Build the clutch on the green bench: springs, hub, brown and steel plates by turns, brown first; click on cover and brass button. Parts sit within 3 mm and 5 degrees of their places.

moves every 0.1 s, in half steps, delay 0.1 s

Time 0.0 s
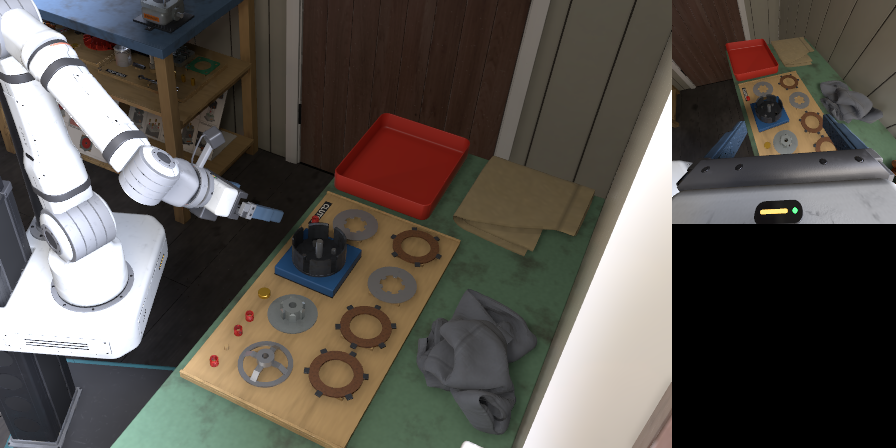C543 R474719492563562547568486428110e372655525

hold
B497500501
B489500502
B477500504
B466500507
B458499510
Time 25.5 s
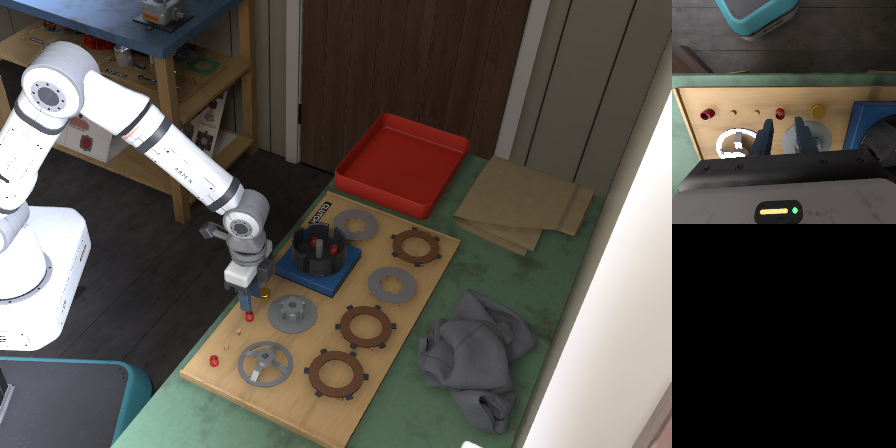C543 R469786492500600500538500592030e398669506

R498536495
R498526499
R498516499501500498500
R500508500
hold
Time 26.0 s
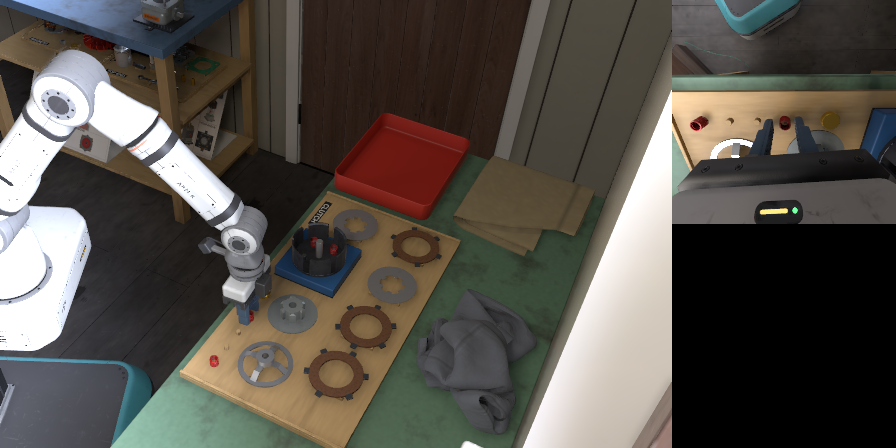C543 R468794490500600500538500592030e402672504

hold
R500498500500500500496
hold
hold
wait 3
R500500500500500500496
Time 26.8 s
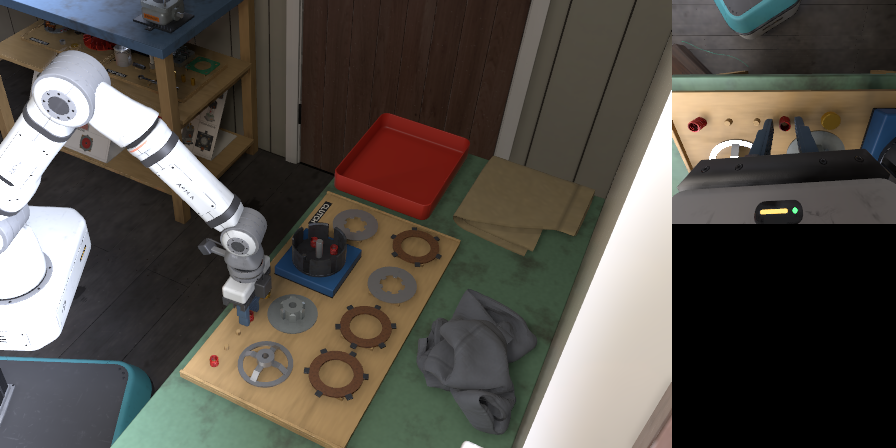C543 R468794490500600500538500592027e402672504

R500500500500500500496
R500500500500500500496
R498500499500500500496
R498500499500500500496
R500500500500500500496
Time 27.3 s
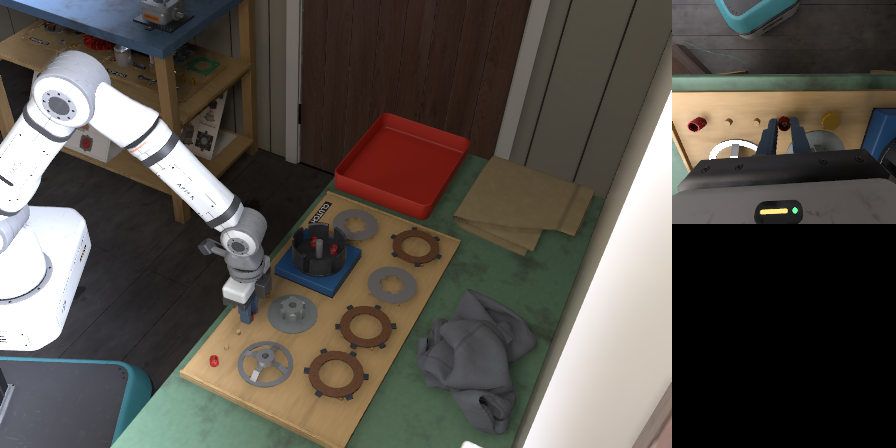C543 R468794490500600500538500592018e402672504

R500500500500500500496
hold
R500500500500500500496
hold
R500500500500500500505
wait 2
R500482500
R501466503500498500500
R510452516500490500500
R522450533500480500500
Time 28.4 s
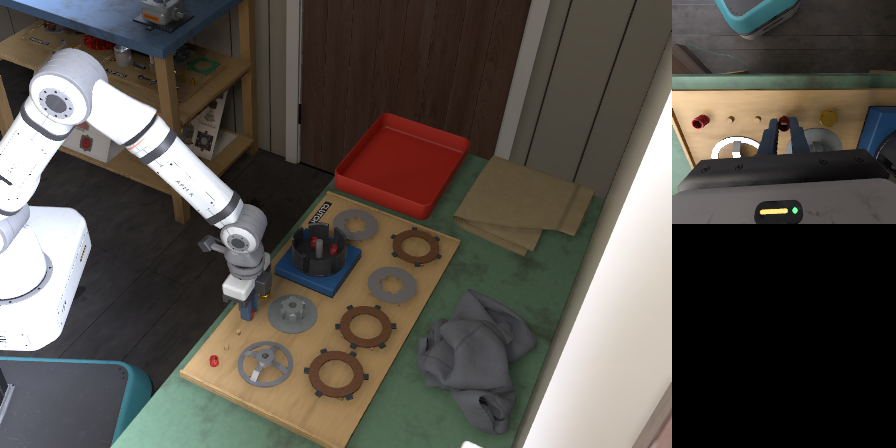C543 R468791491500600500538500593016e400671504

R536450550500470500500
R542452562500464500500
R545454565500460500500
R546456566500460500500
R546458566500460500500
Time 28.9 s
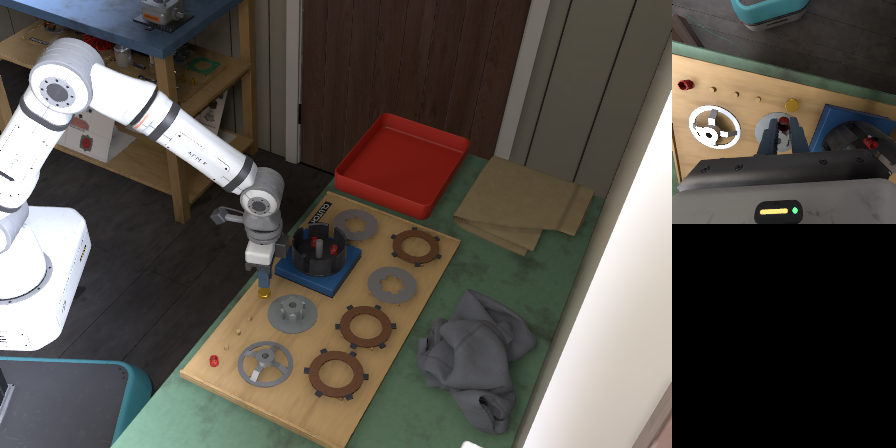C543 R477779503500600500512500599016e399670510

R546458566500460500500
R545462565501460498500
R545470565501460498500
R542492562500464500500
R537514553500468500500
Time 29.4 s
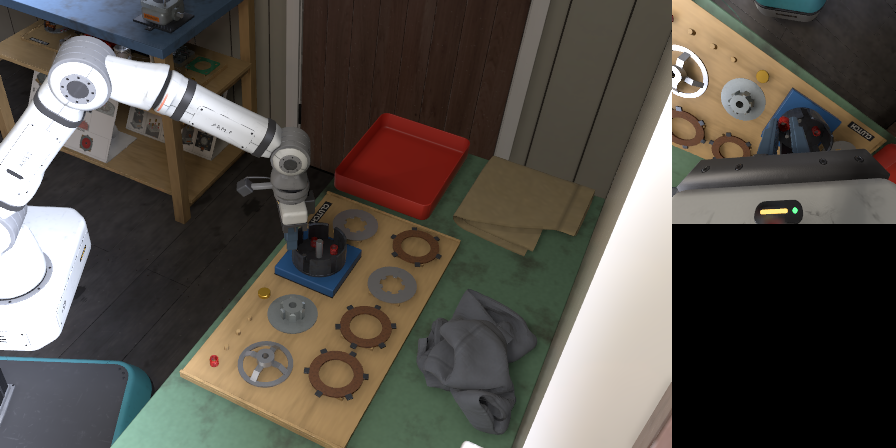C543 R489769519500600500477500597016e404673517

R524532533500480500500
R512536517501490498500
R505526504
R500512500
R498502499500500500500
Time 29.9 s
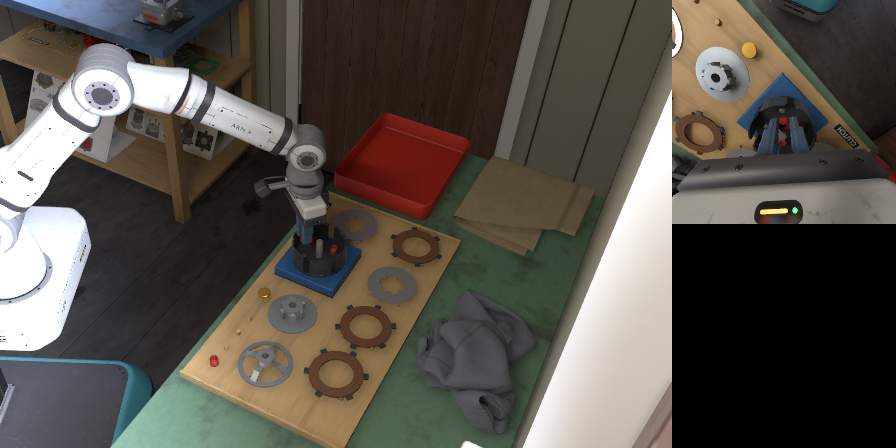C543 R495775527500600500461500592016e410678521

R498498499
hold
hold
R500500500
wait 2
R499516497
R501534494
R501540494
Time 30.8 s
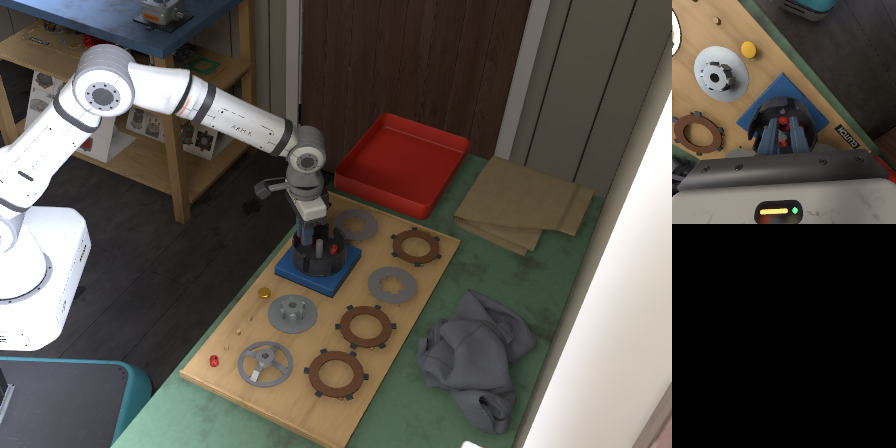C543 R495776527500600500461500592016e411678521

R499534497
R497526501
R500520500
R500518500
R500518500
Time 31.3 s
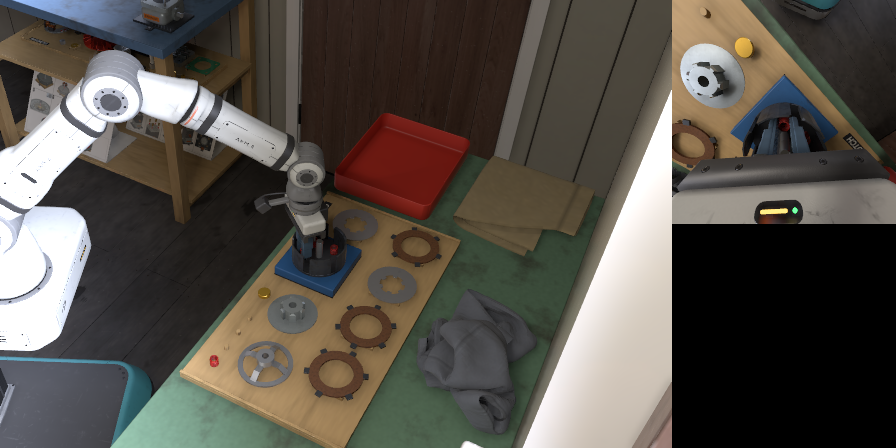C543 R495784526500600500461500592016e413681521

R500514500
hold
hold
R498500499500500500510
R498500499500500500506
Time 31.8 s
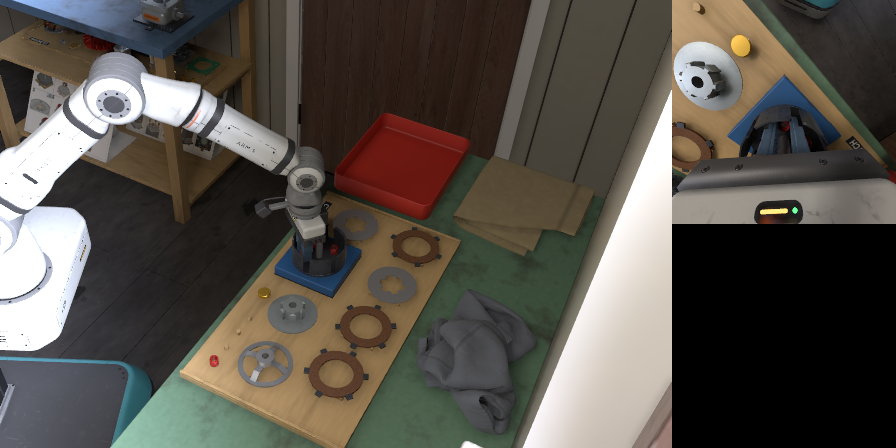C543 R495787526500600500461500592016e414682521

hold
hold
hold
hold
R500468500
R500436500500500500508
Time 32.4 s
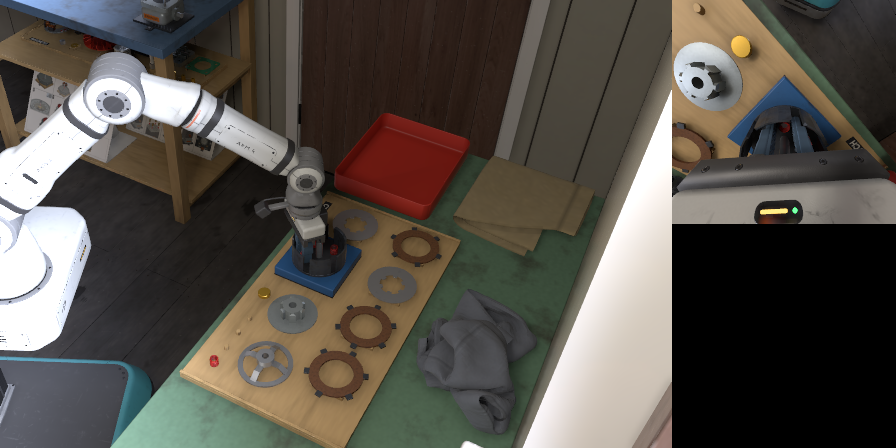C543 R495787526500600500461500592022e414682521

R499416497500498500500
R496420494499496502500
R486448478494486504500
R473476459489474504500
R464500445487466505500
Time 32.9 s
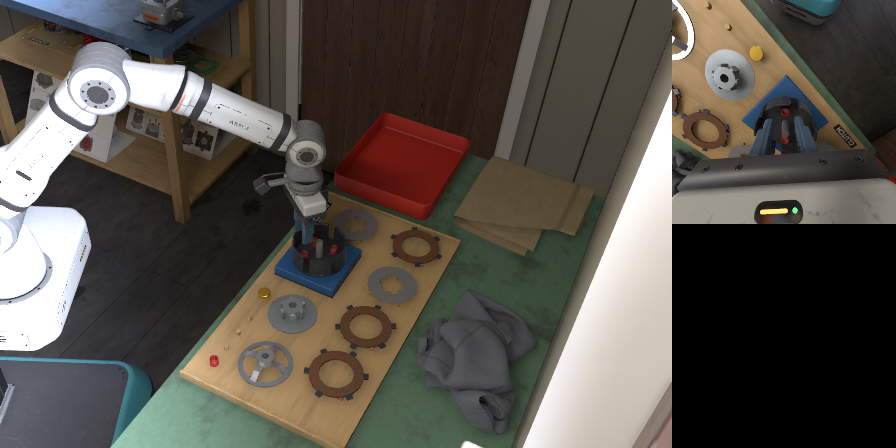C543 R494770524499600499457501591030e408676520

R463506443486464507500
R464510445484464506500
R464510445484466506500
R464512445486466507500
R465510444486464507500
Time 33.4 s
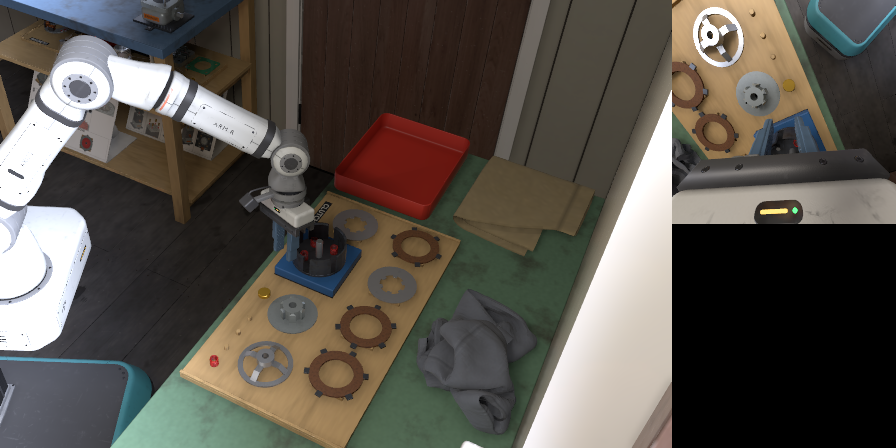C543 R484772511496599486432508573030e403672517

R465512444484464506500
R464510445484466506500
R466510446486466507500
R466512444486466507500
R466512444484466506500
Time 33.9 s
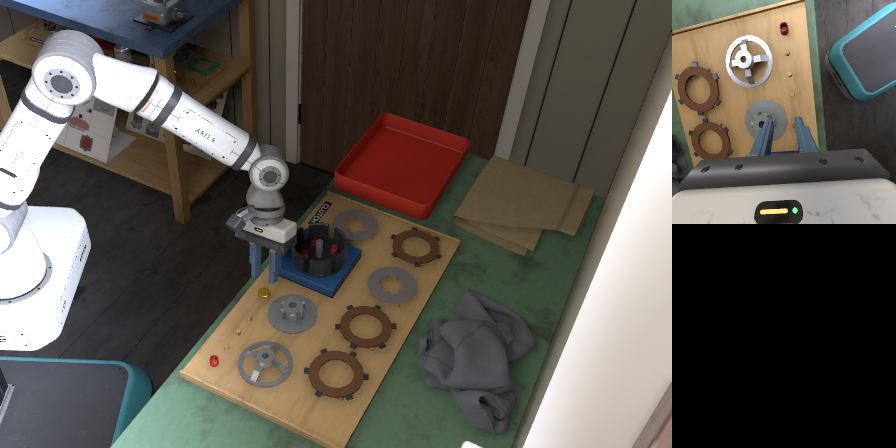C543 R475774497497596472412511547030e398669515

R466510446484464506500
R466510446486464507500
R466510444486466507500
R468512445486466507500
R468510445484466506500
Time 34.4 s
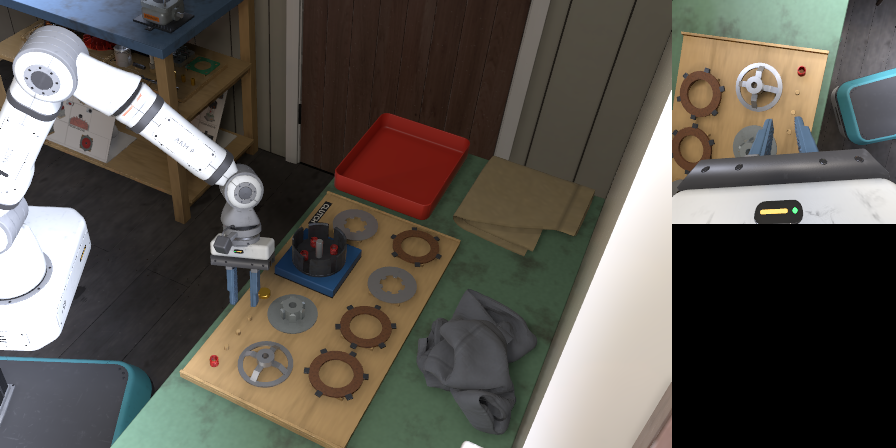C543 R466777483502592461402509516030e392666512

R466510446484466506500
R467512447484466506500
R467514447487464505500
R468518450487466505500
R475518459489474504500
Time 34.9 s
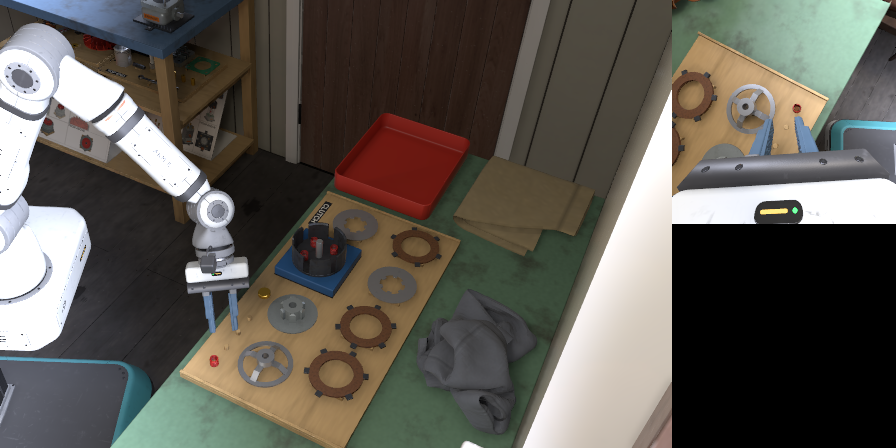C543 R458781469511587451401504484030e387663508

R484520473492482503500
R492514485495490502500
R496506494
R498500499
hold
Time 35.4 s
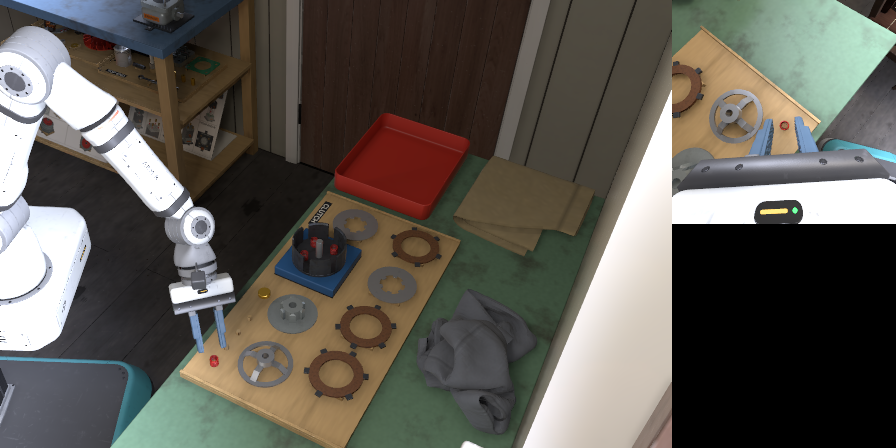C543 R454785463517584448405500469030e387663506

hold
R503516495
R504532491499500502500
R503540493
R502534496
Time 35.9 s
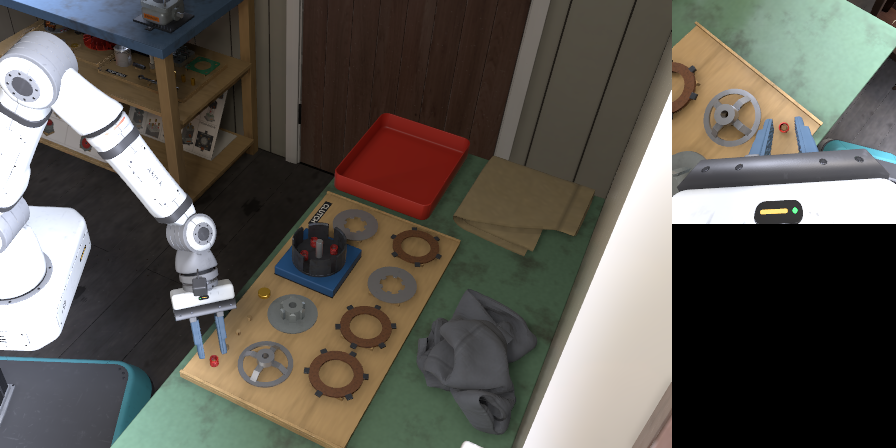C543 R454789461516584448405499470030e390664505

R498526499
R498516499
R500508500
R500502500
hold
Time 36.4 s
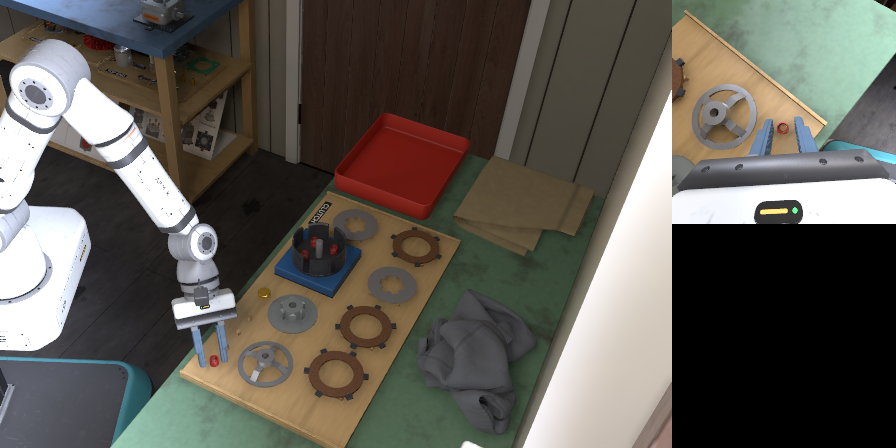C543 R454794461516584448405499470030e394667504

R500498500500500500496
R500498500
hold
R500500500500500500496
R500500500500500500496
R500500500500500500496
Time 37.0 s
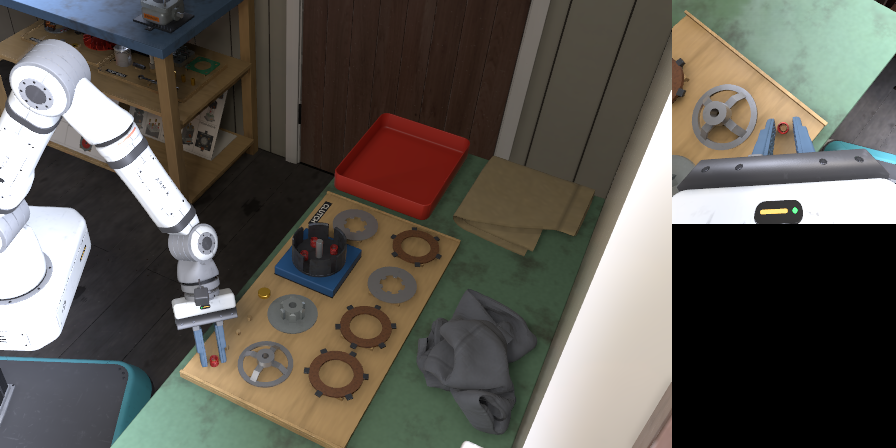C543 R454794461516584448405499470024e394667504

R500500500500500500496
R500500500500500500496
R500500500500500500496
hold
R498500499500500500496
R498500499500500500496
R500500500500500500505
